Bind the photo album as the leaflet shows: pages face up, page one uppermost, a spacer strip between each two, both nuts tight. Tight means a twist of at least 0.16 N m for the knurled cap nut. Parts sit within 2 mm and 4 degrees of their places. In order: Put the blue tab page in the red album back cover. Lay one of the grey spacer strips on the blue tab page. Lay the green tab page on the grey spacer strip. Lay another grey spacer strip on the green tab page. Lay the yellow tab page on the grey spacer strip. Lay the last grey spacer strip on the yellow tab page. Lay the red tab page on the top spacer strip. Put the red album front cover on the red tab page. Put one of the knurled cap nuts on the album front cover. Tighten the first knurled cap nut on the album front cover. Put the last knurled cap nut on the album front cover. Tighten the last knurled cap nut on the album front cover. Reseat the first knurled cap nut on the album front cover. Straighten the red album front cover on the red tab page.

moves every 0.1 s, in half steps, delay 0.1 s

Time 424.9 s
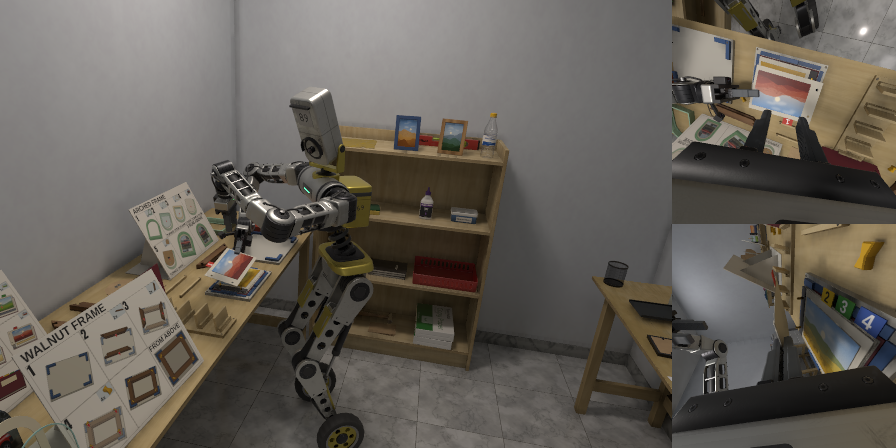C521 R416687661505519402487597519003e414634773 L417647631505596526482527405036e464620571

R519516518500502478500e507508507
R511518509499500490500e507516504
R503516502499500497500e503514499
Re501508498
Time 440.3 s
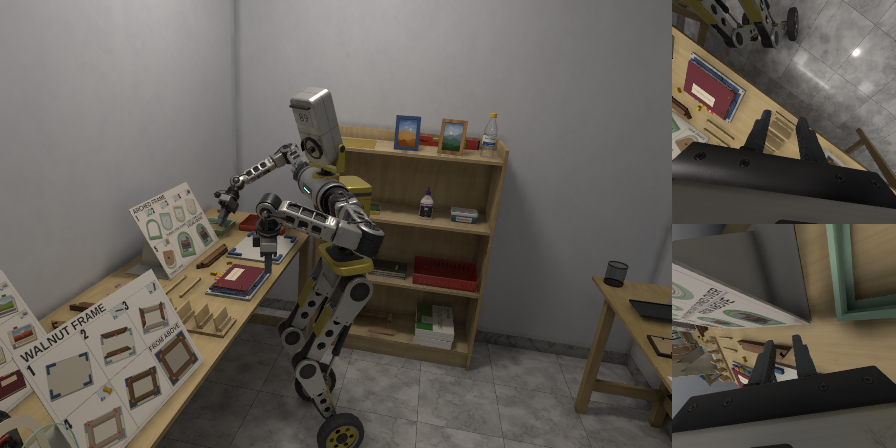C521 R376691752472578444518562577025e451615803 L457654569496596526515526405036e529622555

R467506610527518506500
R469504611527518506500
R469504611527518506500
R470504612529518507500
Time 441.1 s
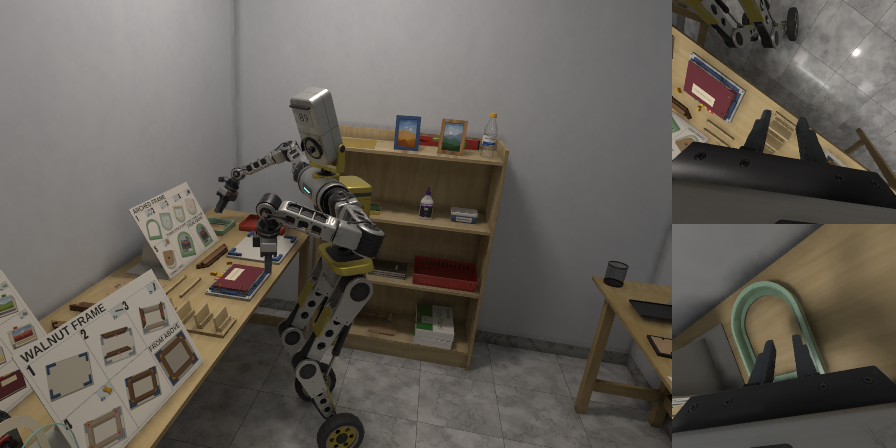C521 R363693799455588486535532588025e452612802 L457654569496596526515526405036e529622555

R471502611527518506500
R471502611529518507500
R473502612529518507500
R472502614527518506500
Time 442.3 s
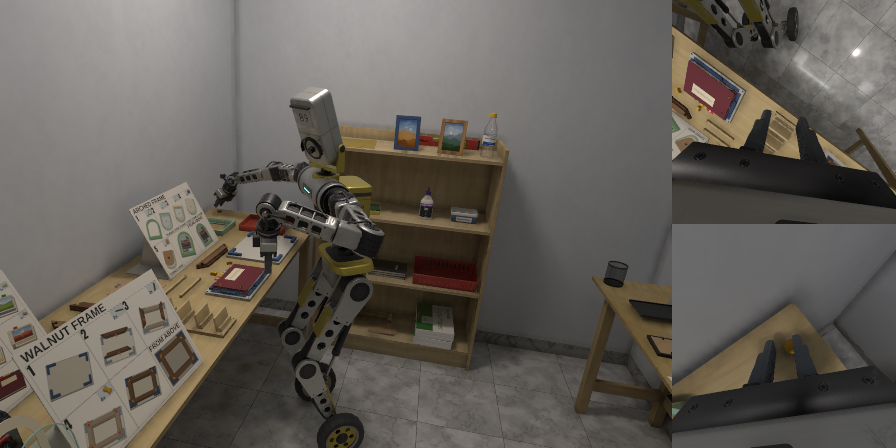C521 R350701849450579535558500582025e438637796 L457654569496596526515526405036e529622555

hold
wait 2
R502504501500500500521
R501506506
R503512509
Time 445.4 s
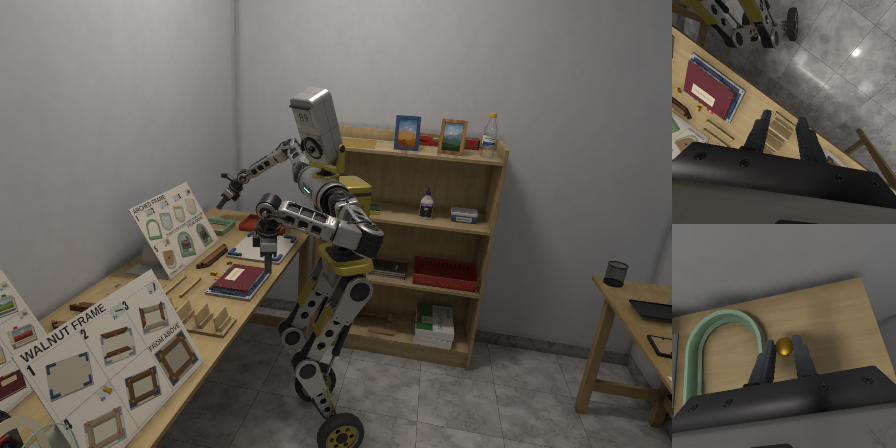C521 R361692815439579508513500599024e453609802 L457654569496596526515526405036e529622555

R523490405500462500500
R526490404500462500500
R526490404498462499500
R525492406498462499500
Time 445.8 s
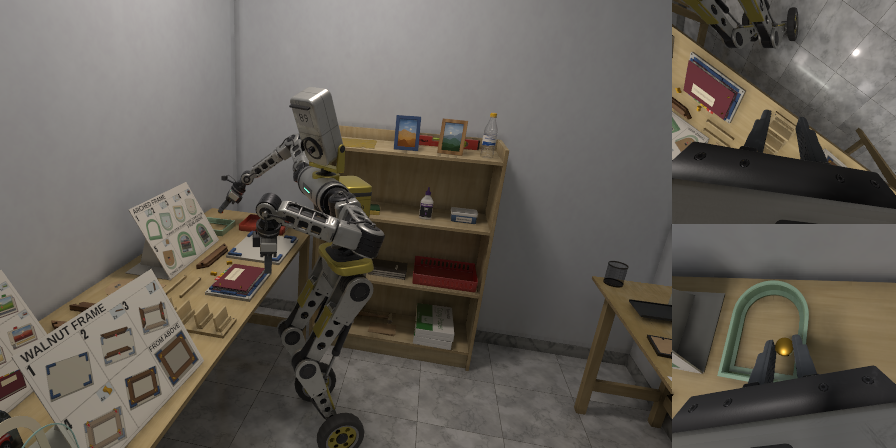C521 R367691794439579491484500599024e457604802 L457654569496596526515526405036e529622555

R525492406500464500500
R528490405500464500500
R529490406500464500500
R528490408497464501500
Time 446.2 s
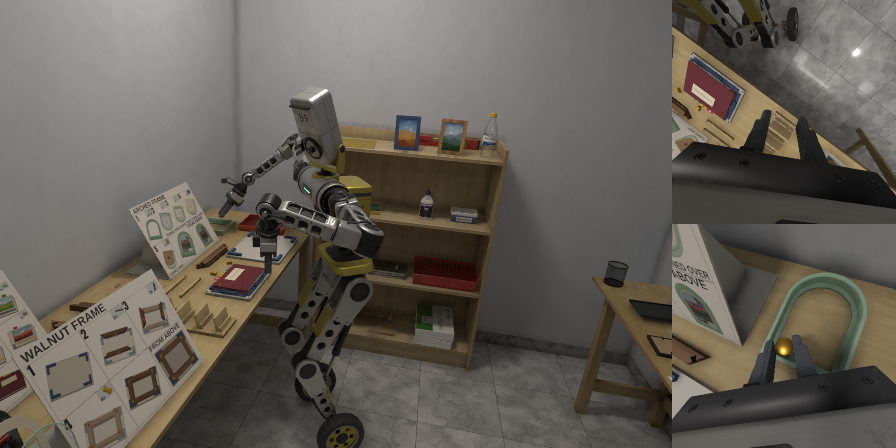C521 R373688774444579474457500591024e460603803 L457654569496596526515526405036e529622555

R528492408497462501500
R529492406500462500500
R529490406500464500500
R531494407498464499500
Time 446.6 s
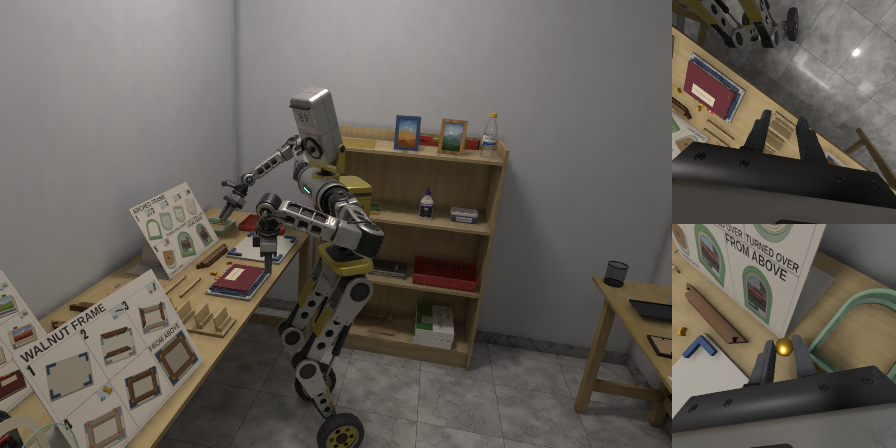C521 R379686753454579459434500575024e460605803 L457654569496596526515526405036e529622555

R532496406500464500500
R533498401500466500500
R534502400500468500500
R536504399498468499500
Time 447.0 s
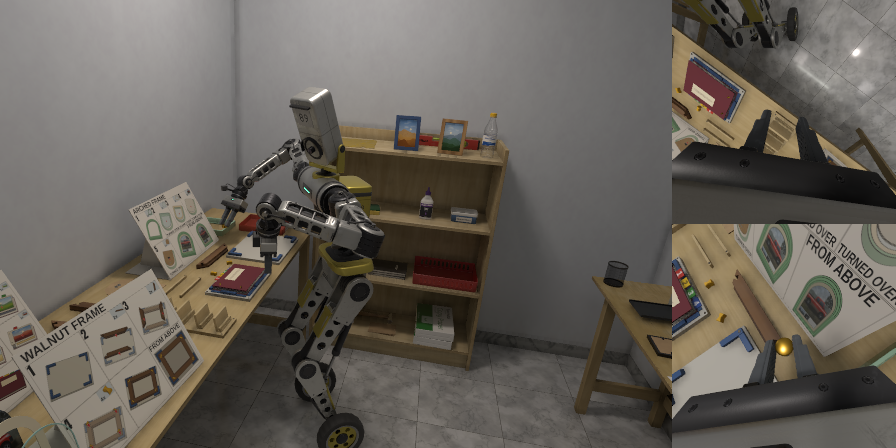C521 R386686732466579449416500555024e455610803 L457654569496596526515526405036e529622555

R536506399498470499500
R536506399500470500500
R535506398500470500500
R535506398500470500500e441580463
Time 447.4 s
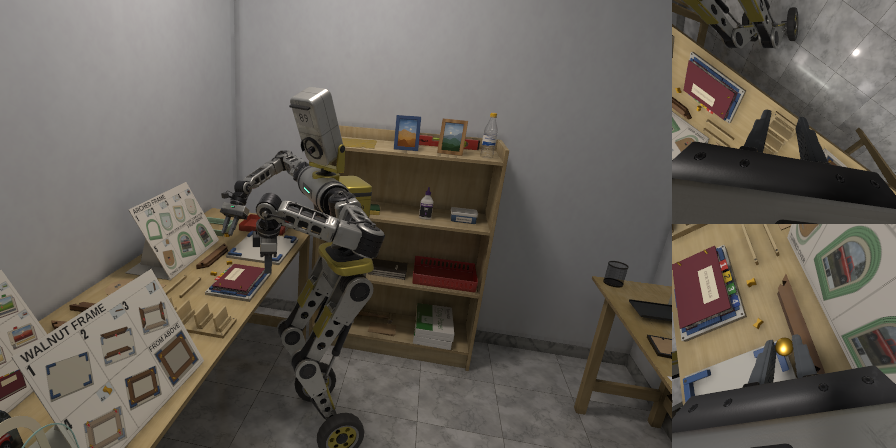C521 R394687709480579442406500533024e445624801 L457654569496596526515526405036e529622555

R536506399500468500500e439578452
R536506399500468500500
R536508399498470499500
R536506399498470499500
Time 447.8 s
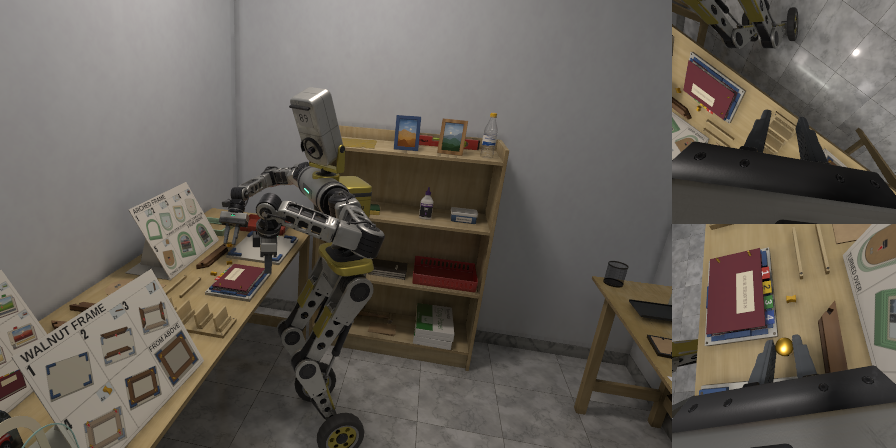C521 R402688686494579439400500509024e431642790 L457654569496596526515526405036e529622555

R537506402500470500500
R537506402500470500500
R537506402500470500500
R537506402499470502500
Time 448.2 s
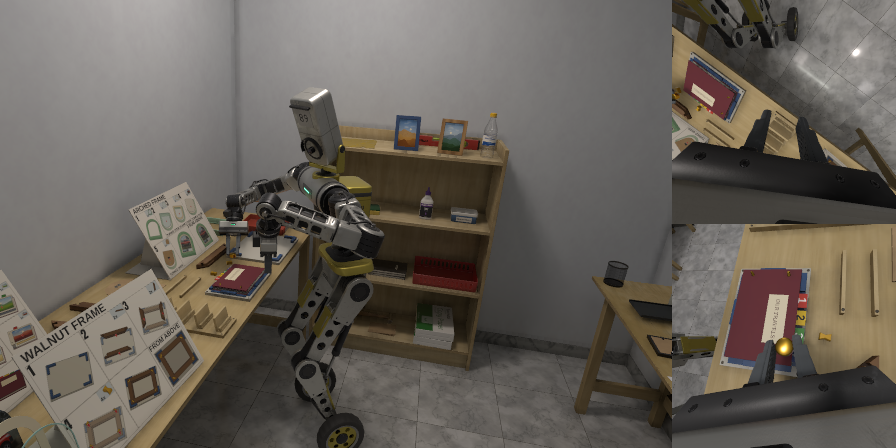C521 R410690664509579439401501486024e420655771 L457654569496596526515526405036e529622555

R535506401499470502500
R535506401500470500500
R535506405500470500500
R532506416500472500500
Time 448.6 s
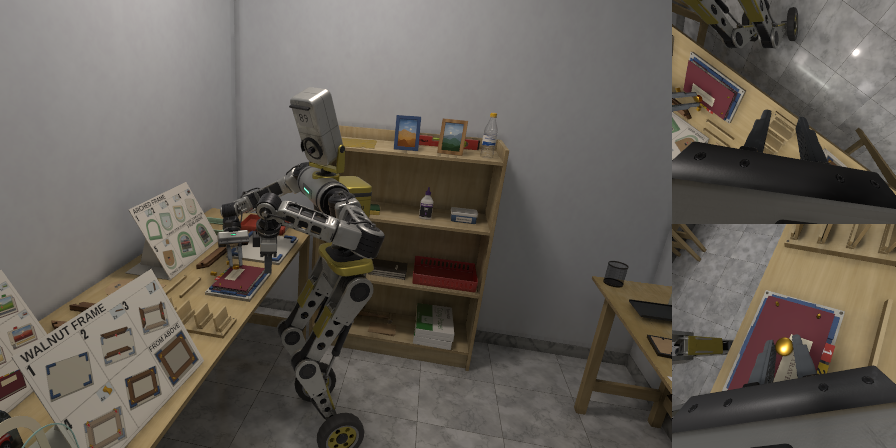C521 R417691645521579442406500466024e412661747 L457654569496597526515526405036e529622555

R522504438500480500500
R514502461498490499500
R507500483497496501500
hold
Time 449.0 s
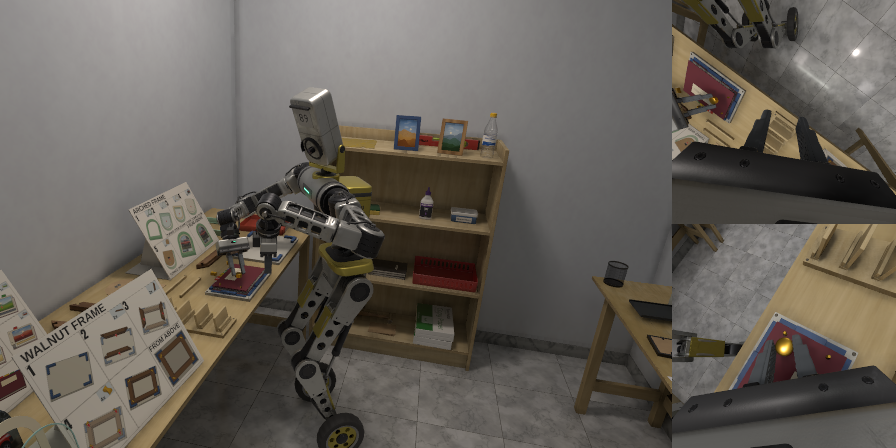C521 R423692630531579446413501451024e411661731 L457654569496596526515526405036e529622555

hold
hold
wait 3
R503504492
R507510486
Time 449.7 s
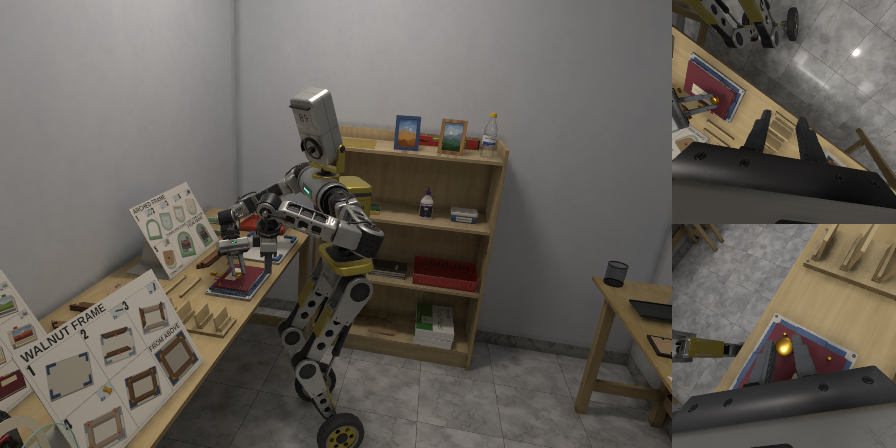C521 R423693630530579446413500451024e411662731 L457654569496596526515526405036e529622555

R513516477
R516520472
R511518481
R504514491
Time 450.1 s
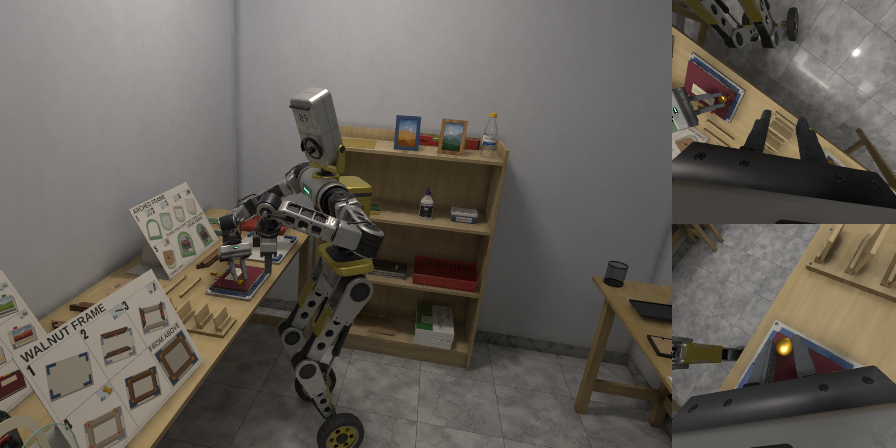C521 R426696625530579446413500451024e412663726 L457654569496596526515526405036e529622555

R501514498
R500512500
R500508500
R500504500
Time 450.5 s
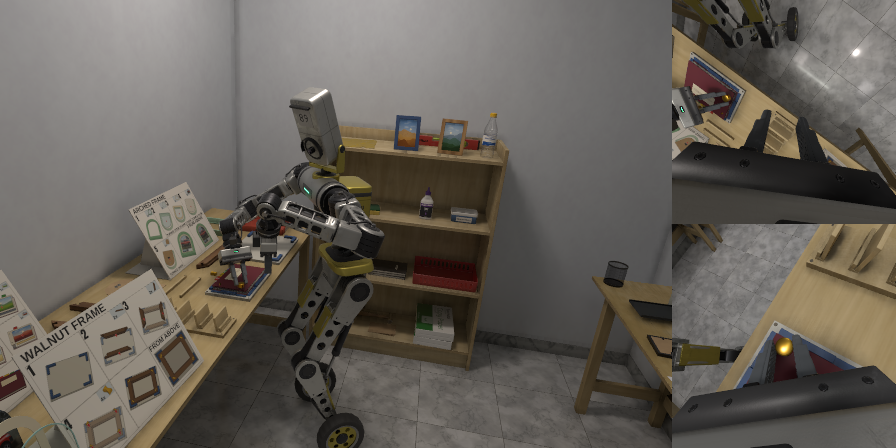C521 R426699624530579446413500451024e413664725 L457654569496596526515526405036e529622555

R500502500
hold
hold
R500500500500500500510
hold
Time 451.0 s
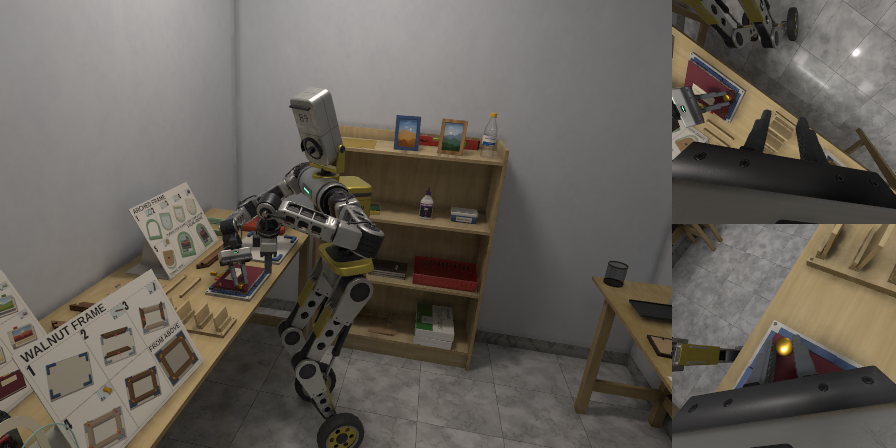C521 R426700624530579446413500451024e413664725 L457654569496596526515526405036e529622555

hold
hold
hold
R500500500503500502500
R500500500508500506500
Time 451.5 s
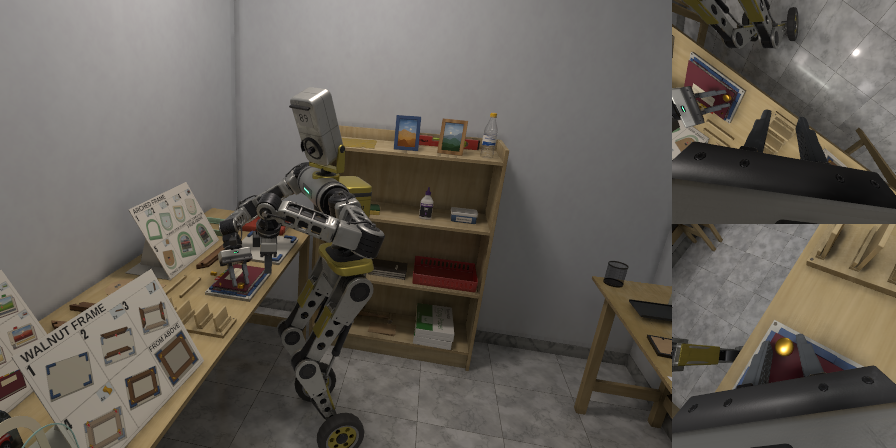C521 R426700624530579446413500451034e413664725 L457654569496596526515526405036e529622555

R500502500516500508500
R500504500521500512500
R499504502526500515500
R499502502529500515500
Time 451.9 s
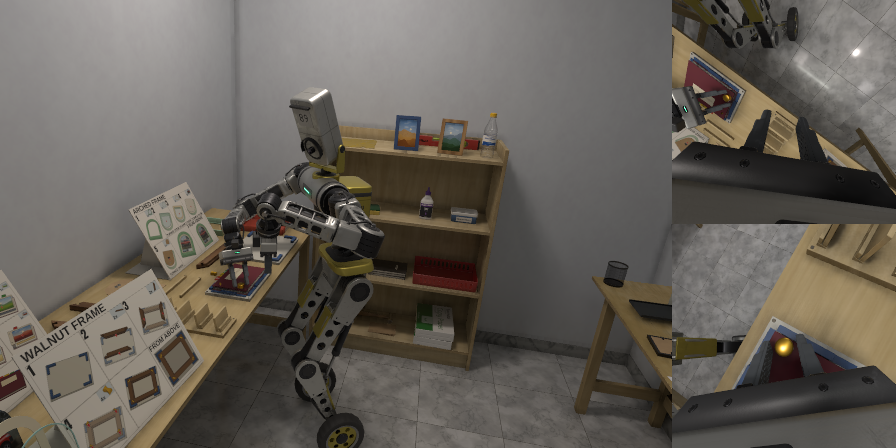C521 R426700624524587457413500451034e412661721 L457654569496596526515526405036e529622555

R499502502528500516500
R499502502528500516500
R499502502529500517500
R499500502529500517500
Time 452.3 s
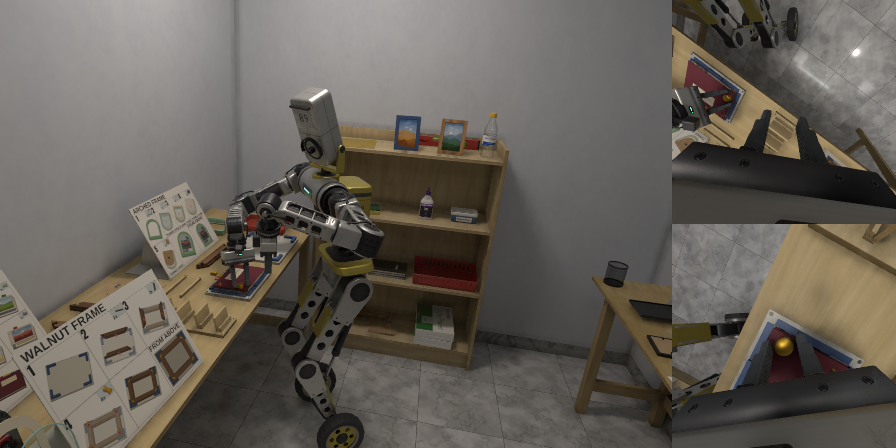C521 R426701624513597477413500451034e411654710 L457654569496596526515526405036e529622555

R499500502526500515500
R498500503523500513500
R499500502518500509500
R502500501511494505500
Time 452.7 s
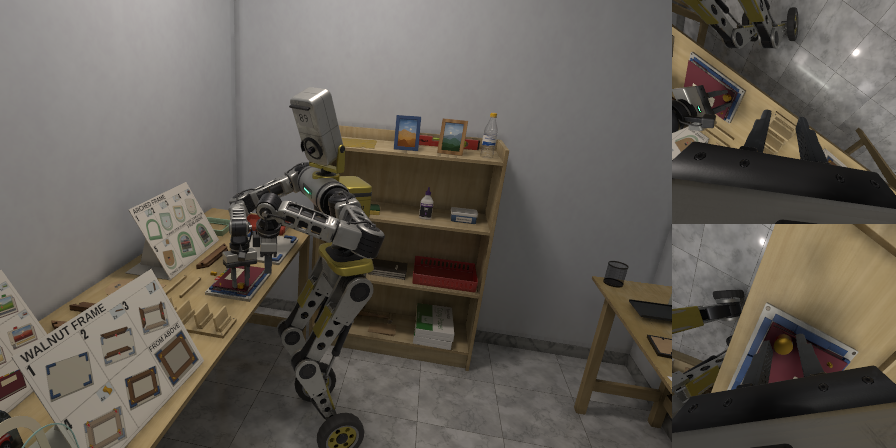C521 R426701625502600496413500451034e413649699 L457654569496596526515526405036e529622555

R500500500505466503500
R500500500502436501500
R500500500500414500500
R500500500498402499500
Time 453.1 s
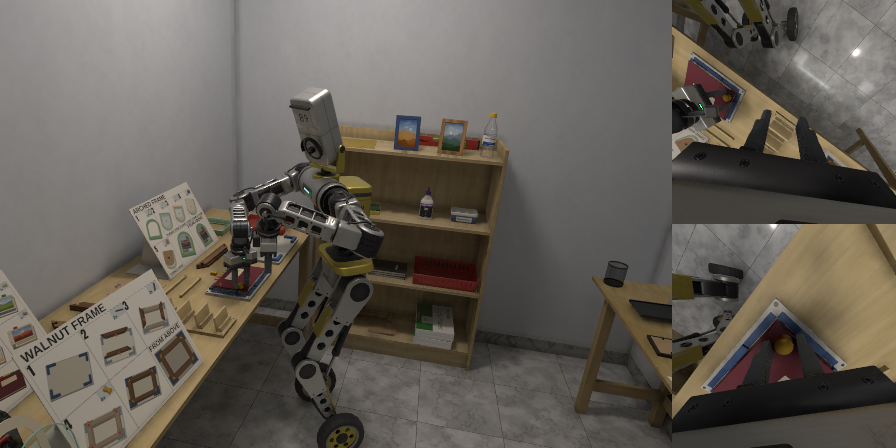C521 R426701625500600500434500425034e414646696 L457654569496596526515526405036e529622555

R500500500498398499500
R500500500500396500500
R500500500500396500500
R500500500500396500500
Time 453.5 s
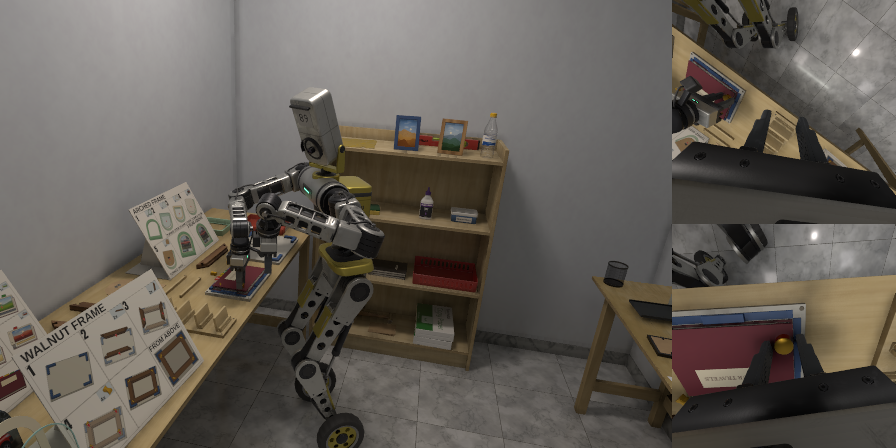C521 R426701625500600500507500400034e412642696 L457654569496596526515526405036e529622555

R500500500500396500500
R500500500500396500500
R500500500500396500500e499494502
R500498500500398500500
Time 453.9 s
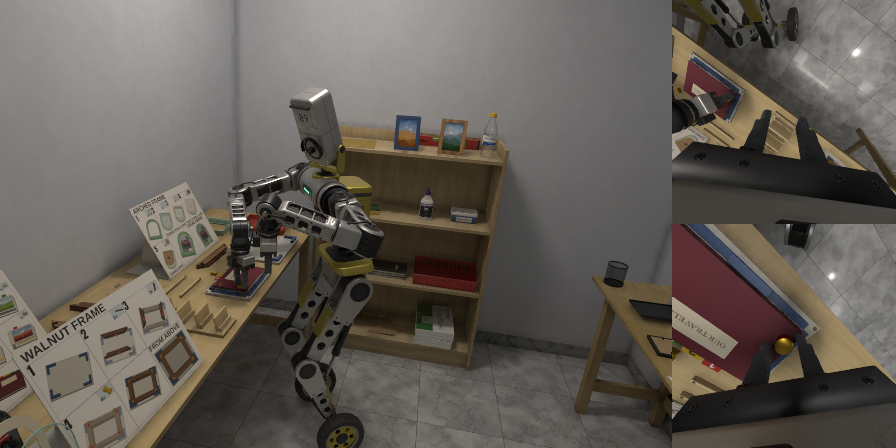C521 R426701625500600500576500436034e412639696 L457654569496596526515526405036e529622555

R500500500500408500500
R500500500500422500500 L500500500
R500500500500454500500
hold
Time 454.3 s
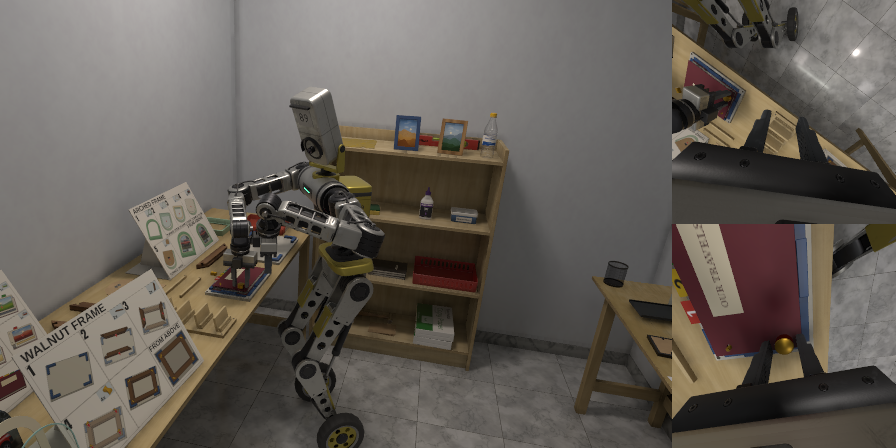C521 R426701625500600500600500494034e411638696 L457654569496596526515526405036e529622555

hold
R500500500500500500466
hold
hold
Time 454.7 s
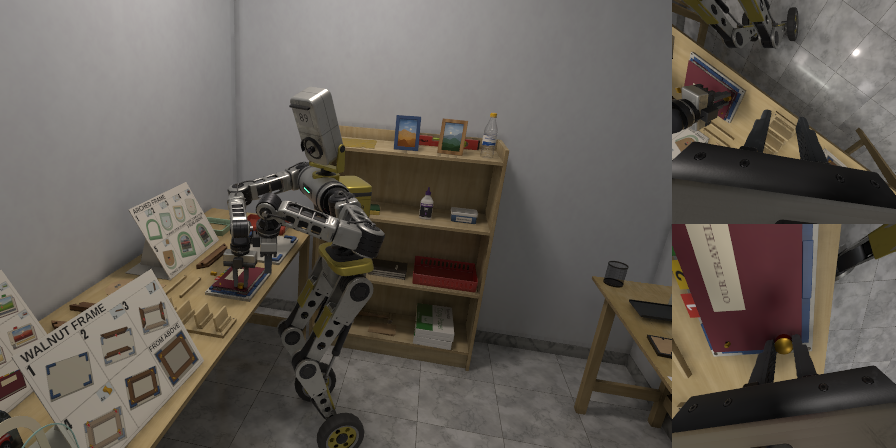C521 R426701625500600500600500497024e411637695 L457654569496596526515526405036e529622555

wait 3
R500502500500506500500
R500502500500534500500
R500502500500564500500
R500502500500586500500
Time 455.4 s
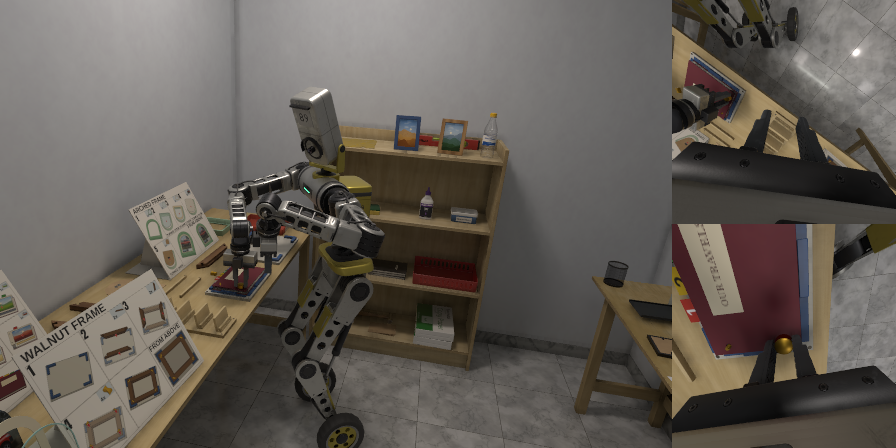C521 R426701625500600500599500485024e412638695 L457654569496596526515526405036e529622555

R500502500500598500500
R500502500500602500500e503518502
R500502500500602500500
R500502500500602500500
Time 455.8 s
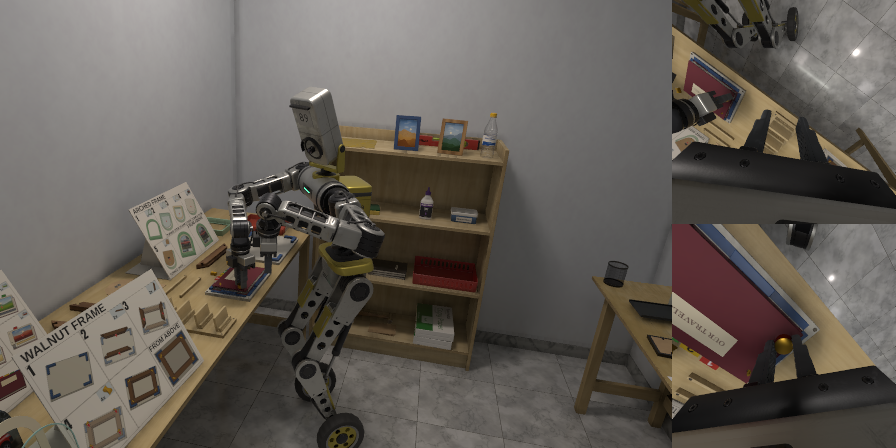C521 R426701625500600500565500424024e412640696 L457654569496596526515526405036e529622555

R500502500500602500500
R500502500500604500500
R500502500500604500500
R500502500500602500500
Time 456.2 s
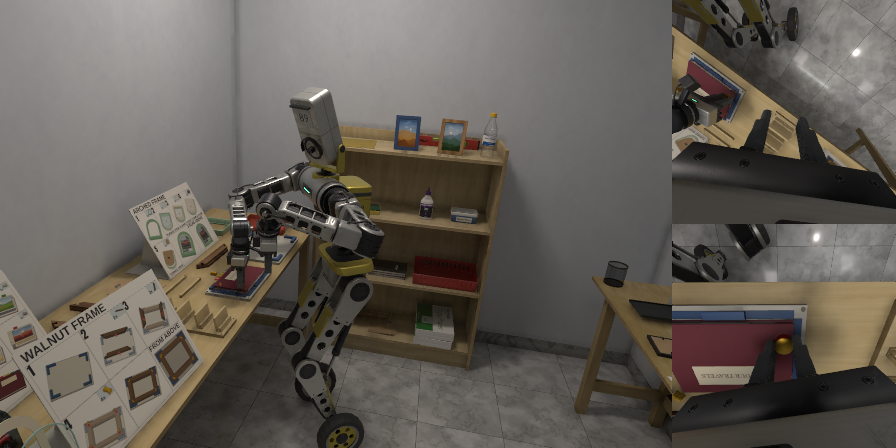C521 R426701625500600500492500400024e412642696 L457654569496596526515526405036e529622555

R500502500500602500500e506520502
R500502500500604500500
R500502500500604500500
R500502500500602500500
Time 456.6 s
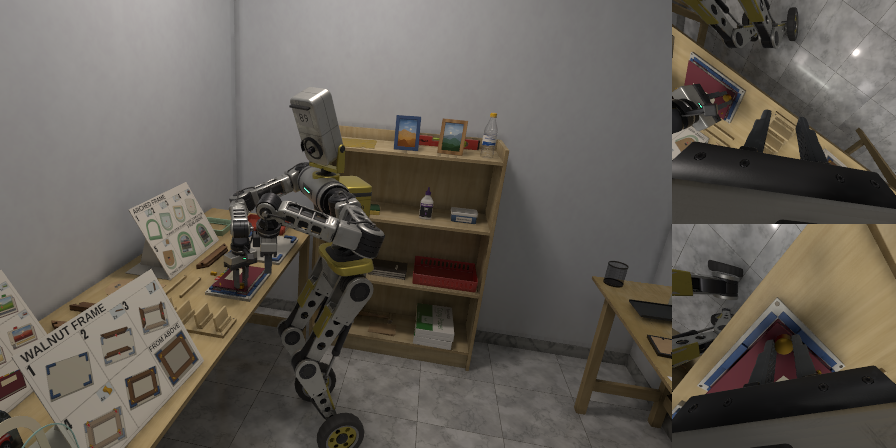C521 R426701625500600500424500435024e414646696 L457654569496596526515526405036e529622555

R500502500500602500500
R500502500500604500500
R500502500500604500500e511524502
R500502500500602500500
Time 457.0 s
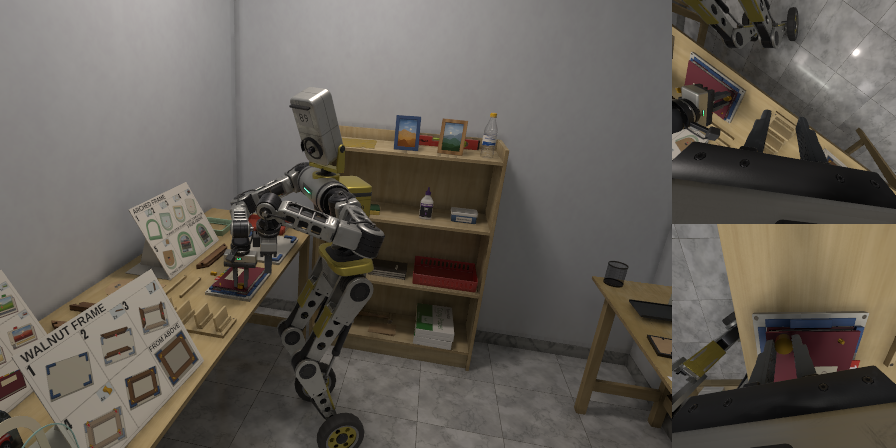C521 R426701625500600500400500508024e415649696 L457654569496596526515526405036e529622555

R500502500500602500500
R500502500500604500500
R500502500500604500500
R500502500500602500500e514524500
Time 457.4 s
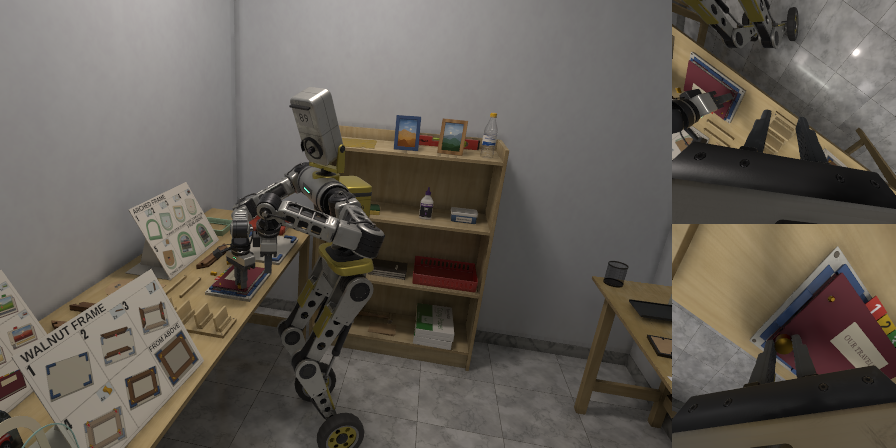C521 R426701625500600500428500570024e417654696 L457654569496596526515526405036e529622555

R500502500500602500500e507512500
R500502500500602500500
R500502500500602500500e499500502
R500502500500604500500
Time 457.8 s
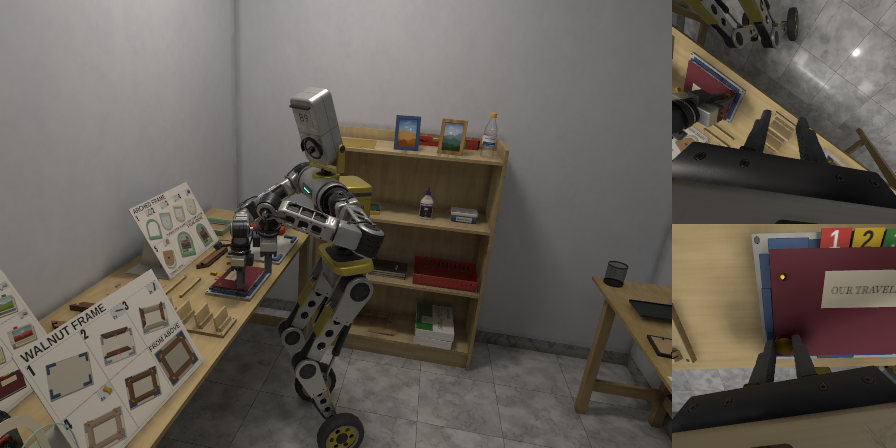C521 R426701625500600500509500600024e419657696 L457654569496596526515526405036e529622555

R500502500500602500500
R500502500500592500500
R500502500500576500500
R500502500500544500500
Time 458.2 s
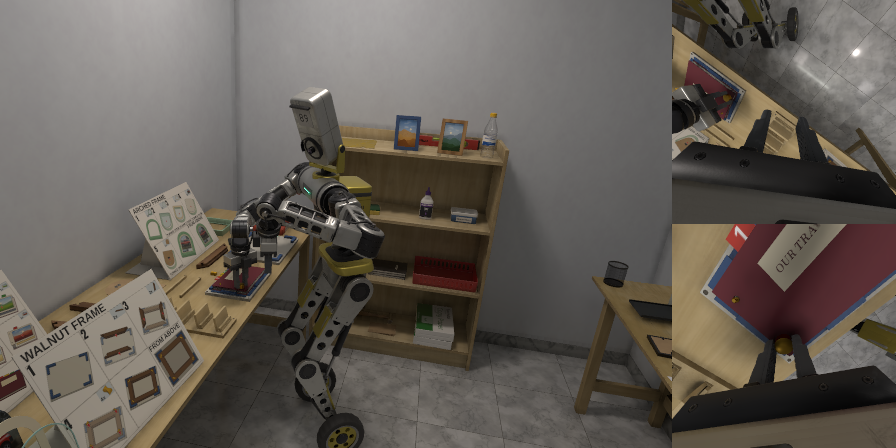C521 R426701625500600500575500566024e421659696 L457654569496596526515526405036e529622555

R500502500500516500500
hold
hold
hold
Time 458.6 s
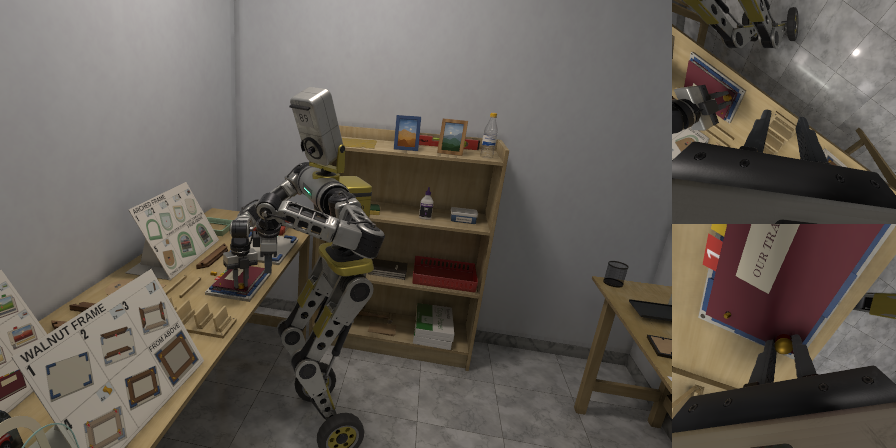C521 R426701625500600500587500549024e422660696 L457654569496596526515526405036e529622555

hold
R502502501500464500510
R502502501500430500508
R500502500500410500500
R498498499499400502500
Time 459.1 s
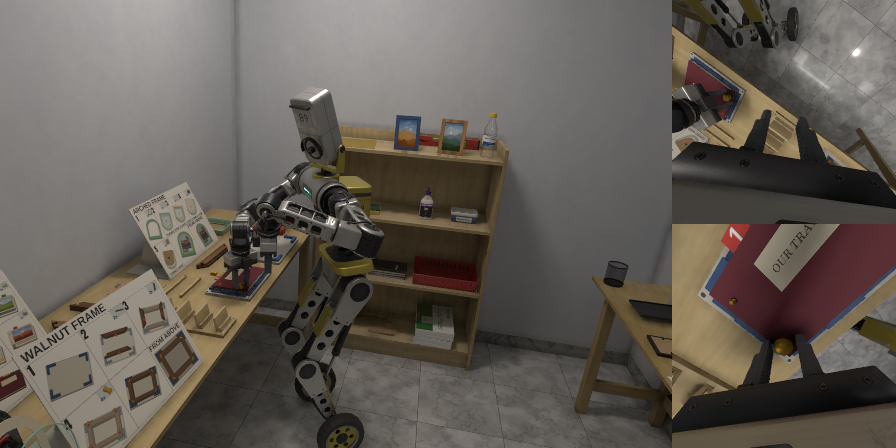C521 R426701625500600500565500576031e420659696 L457654569496596526515526405036e529622555

R500498500500396500500
R500500500500394500500
R500500500500396500500
R500498500500396500500
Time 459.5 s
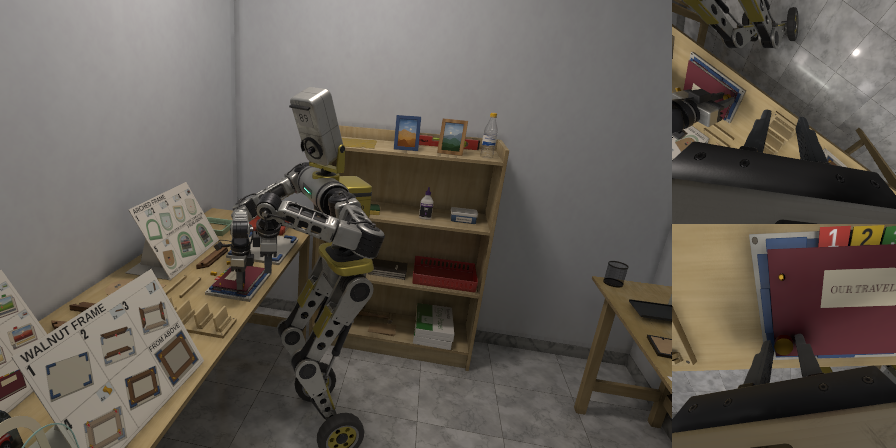C521 R426701625500600500491500600032e417653696 L457654569496596526515526405036e529622555

R500500500500396500500
R500500500500396500500
R499500502500396500500
R500500500500394500500
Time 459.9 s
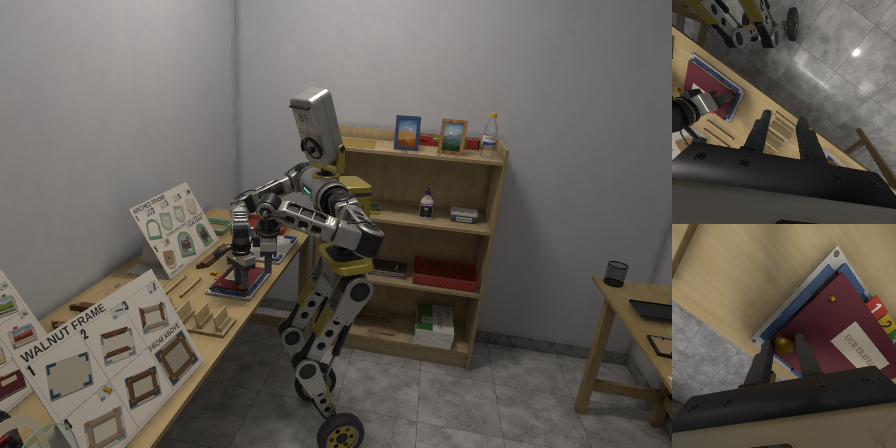C521 R426701625499600500429499570032e415649696 L457654569496596526515526405036e529622555

R500500500500394500500e496490499
R500500500501396498500
R500500500501396498500
R498498499500396500500
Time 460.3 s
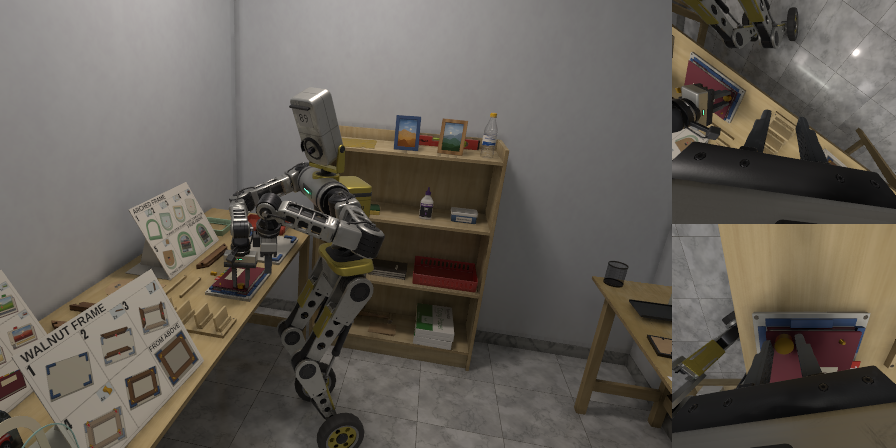C521 R426701625500600500401500487032e413646696 L457654569496596526515526405036e529622555

R500500500500396500500
R500500500498396499500
R500500500498396499500
R500500500500394500500
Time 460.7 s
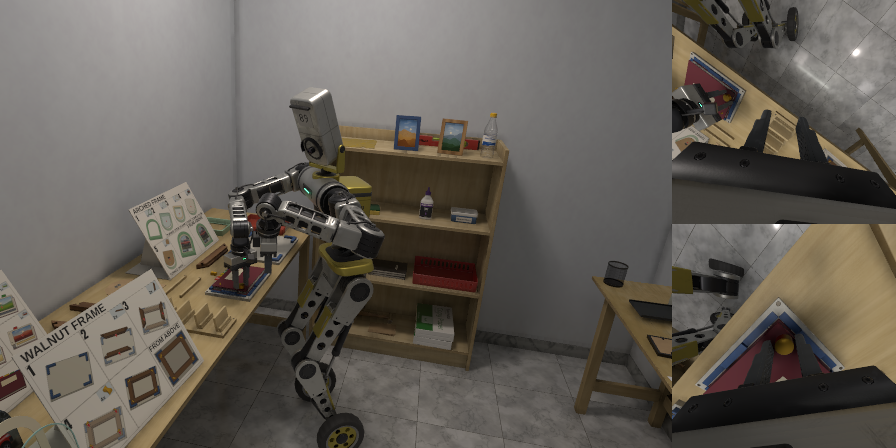C521 R426701625500600500440500420032e412642696 L457654569496596526515526405036e529622555

R500500500500394500500
R500500500500396500500
R500500500500396500500
R500500500500396500500
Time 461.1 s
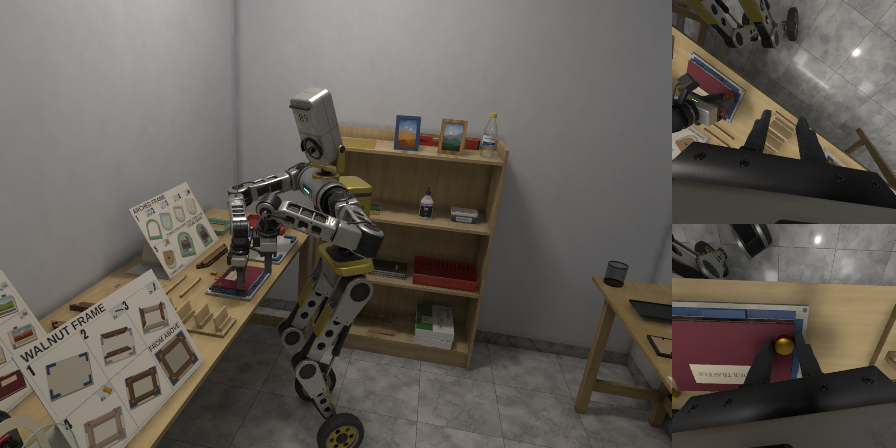C521 R426701625500600500516500401032e411639696 L457654569496596526515526405036e529622555

R500500500500396500500
R501500498500396500500
R501500498500406500500
R500500500500422500500
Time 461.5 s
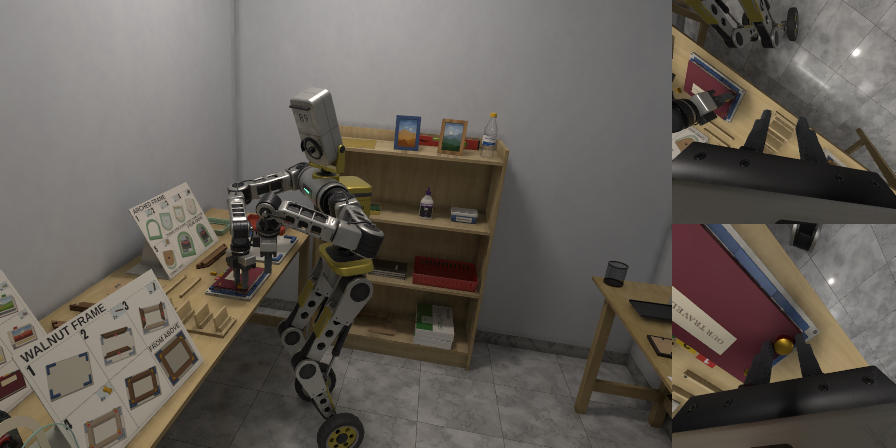C521 R426701625500600500581500442032e411637695 L457654569496596526515526405036e529622555

R499500502500454500500
hold
hold
hold
